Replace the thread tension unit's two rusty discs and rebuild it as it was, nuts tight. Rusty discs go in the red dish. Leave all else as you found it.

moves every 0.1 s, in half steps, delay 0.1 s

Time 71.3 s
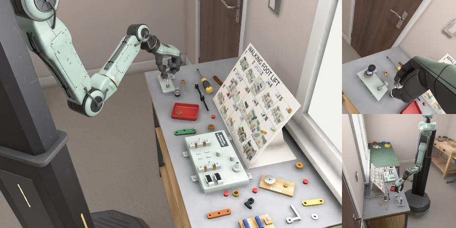C541 R488715575502600501588497547020t520535649i531575650m508575650r487551571e419682485

R488552530502498501500
R494550515
R499536504
R501518498
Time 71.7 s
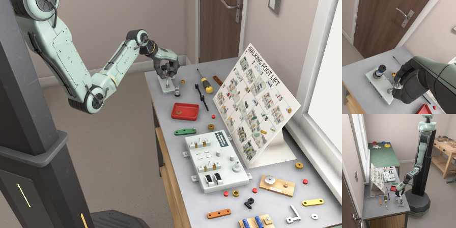C541 R486725580502600501588498548020t520535648i531574650m508574650r487551571e419682486

R501506498
hold
hold
hold
R500502500
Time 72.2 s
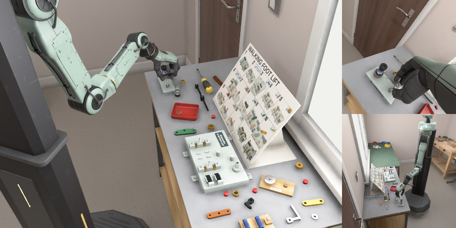C541 R486726579502600502588497548020t520535648i531574650m508574650r487551571e419682486

R500506500
R500508500498500499500
R501508498
R500506500
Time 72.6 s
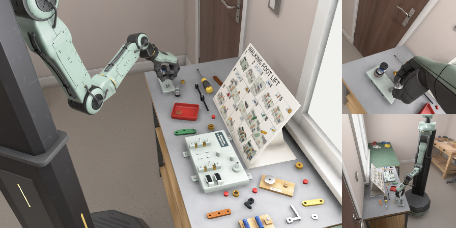C541 R486728579502600501588498548020t520535648i531574650m508574650r487551571e419682486

R500506500
R500504500
hold
hold
R500512500
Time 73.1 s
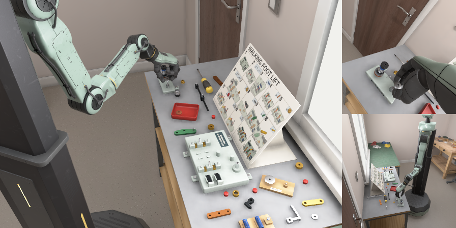C541 R486729579502600501588497548020t519535648i531574650m508575650r487551571e419682486

R500524500
R500528500
R500528500t501504499i500499500m500498499
R500524500t500501500m500499500
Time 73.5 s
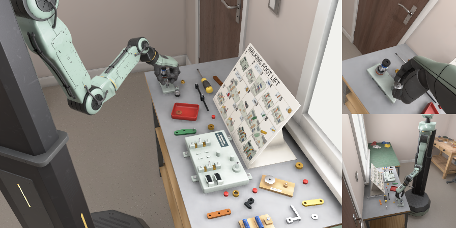C541 R486734579502600501588498548020t519535648i531574650m508575650r487551571e419682485

R500516500t500499500i500501500m500501500
hold
Rt500499500i500501500m500501500
Rt500499500i500501500m500501500
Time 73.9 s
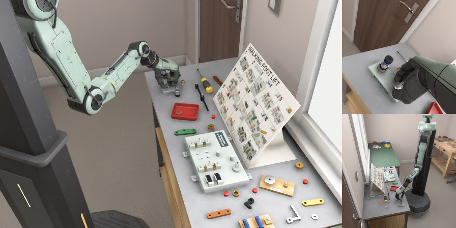C541 R486737579502600501588497548023t520534648i531575650m508576650r487551571e418682485

Rt500497500i500503500m500503500
Rt500495500i500506500m500506500r500499502
R500496500t500496500i500506500r500498505
R500482500t500499500m500504500r500499506
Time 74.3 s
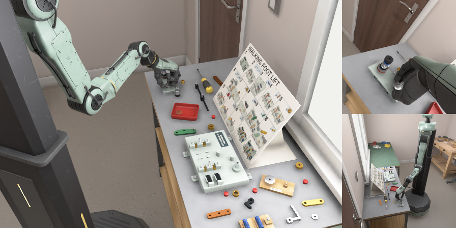C541 R486737579502600501588497548031t519530648i531580650m508580650r487550572e418682485

R500466500r500499506
R500450500
R504444495
R517454479r500500501
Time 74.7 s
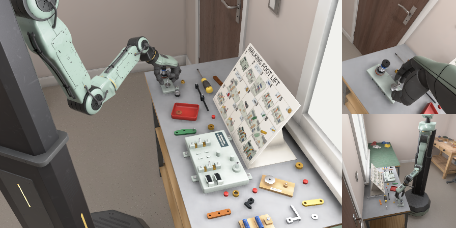C541 R486728579503600501588497548034t519530648i531582650m508583650r487548579e419682486

R531470459
R544488442
R548506439
R532530457
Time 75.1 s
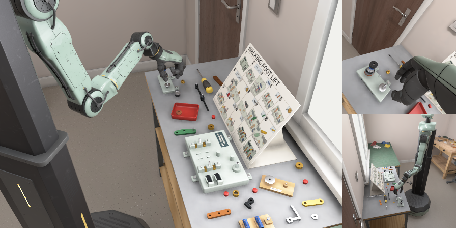C541 R494723569502600501588498548034t519530648i531582650m508583650r487549580e419683481

R516548481
R505546493
R501534498
R500516500
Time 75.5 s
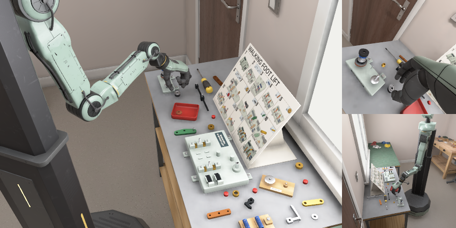C541 R497732565502600501588498548034t519530648i531582650m508583650r487549580e418683479

R500504500
hold
hold
hold
R499512502
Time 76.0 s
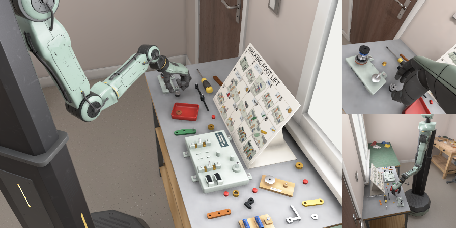C541 R497733565502600501588497548034t519530648i531582650m508583650r487549580e418684479

R500526504t500501500i499499500m500498500
R501528503m500499500
R500524500t500505499i499498499m500498499r500500498
R500514500t500502500i500498500m500498500r500500501
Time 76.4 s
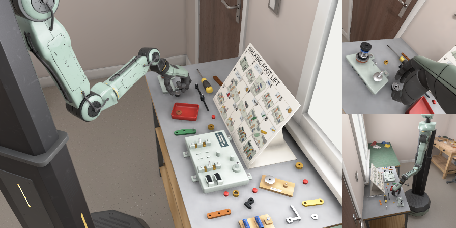C541 R497738566502600501588498548032t520531648i530582650m508582650r487549580e418683479

Ri500499500m500499500r500499500
Rt500502500i500499500m500498500r500500498
Rt500501500i500499500m500498500r500500501
Rt500503500i500496500m500496500r500500501
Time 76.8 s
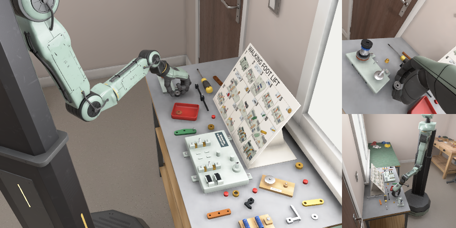C541 R497739566502600501588497548027t520533648i530580649m508580649r487548578e418683479

Rt500503500m500496500
Ri500496500m500496500
Rt500498500i500496500m500495500
Rt500499500i500501500m499500500
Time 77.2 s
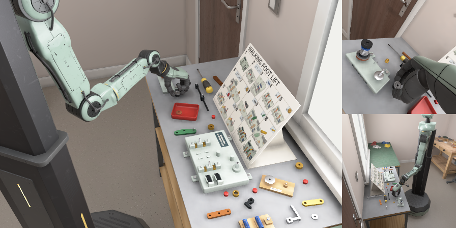C541 R497739566502600501588497548022t520535648i530576650m508576650r487548580e418683479

Rt500504499i500500499m500499499r500500498
Rt500507499r500500496
Rt500504500i500499500
Rt500502500r500500497
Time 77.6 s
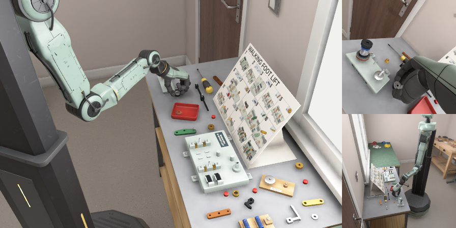C541 R497739566502600501588497548021t520536648i531576649m508576650r487548577e418683479

Rr500501497
Rt500503499m500497499
Rr500501498
R500498500
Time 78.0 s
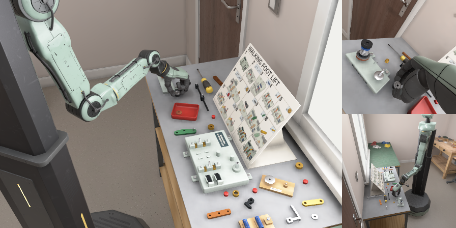C541 R497739566502600501588497548021t520536648i531576650m508575649r487549574e418683479

R500482500
R500462500
R500446500
R497438503
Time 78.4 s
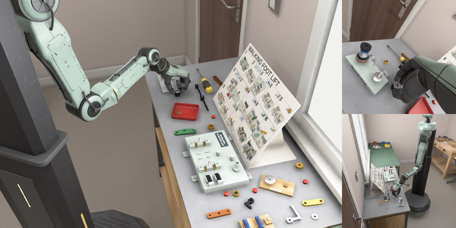C541 R497733566502600501588497548021t520535648i531576650m508575649r487549573e418683479

R484446518
R472460534i500498500
R458480552m500498500
R452496561
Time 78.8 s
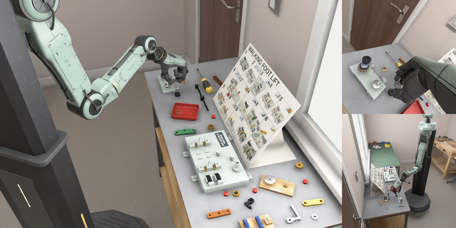C541 R493723571503600501588497548021t520535648i531576650m508575649r487549573e419683483

R463512545t501504499i500498499r500501499
R480522522t501505499m500497499
R493514508502500501500
R499504502r500500499
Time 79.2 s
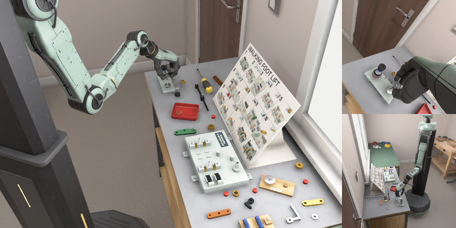C541 R486726579502600501588497548021t520536648i531576650m508575650r487550572e419682486

hold
hold
hold
R501504498
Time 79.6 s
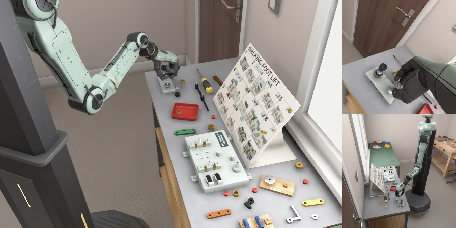C541 R486726579502600501588497548021t520536648i531576650m509575650r487550571e419682486

R499506497
R498508499
R500508500
R500508500
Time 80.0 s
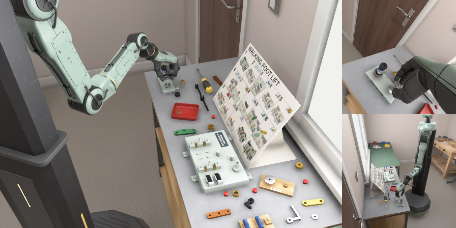C541 R486727579502600501588497548021t520536648i531576650m509575650r487550571e419682485

R500506500
R500504500
hold
hold
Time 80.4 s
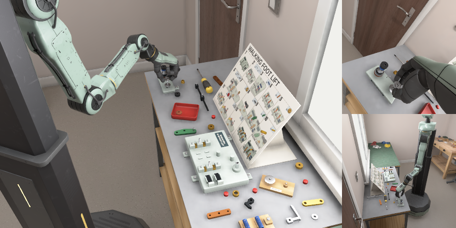C541 R486729579502600501588497548020t520536648i531576650m509575650r487550571e419682485

hold
R500510500
R500520500
R500524500
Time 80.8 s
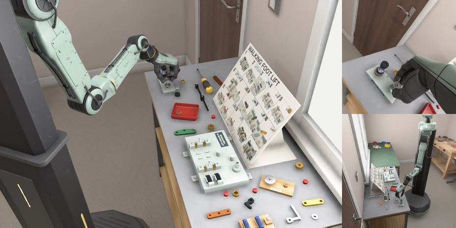C541 R486731579502600501588497548020t520536648i531576650m509575650r487550571e418682485

R500524500t500503499
R500518500t500501500i500499500m500499500
R498512499t500499500i500501500m500501500
hold
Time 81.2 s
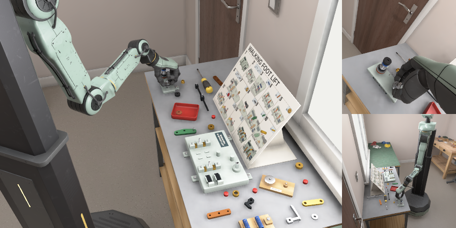C541 R486735579502600501588497548022t520535648i531576650m509576650r487550571e418682485

R500502500t500499500i500501500m500501500
Rt500499500i500501500m500501500
Rt500497500i500503500m500503500
Rt500496500i500504500m500504500
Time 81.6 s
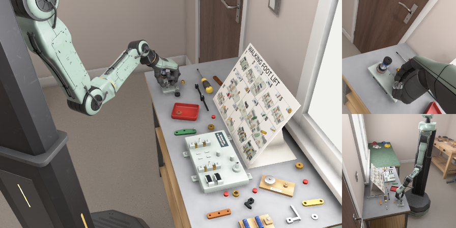C541 R486735579502600501588497548025t520533648i531578650m509577650r487550571e418682485

R500494500i500504500m500506500r500499502
R500478500i500503500m500504500r500499505
R500460500r500499506
R503448503r500499505
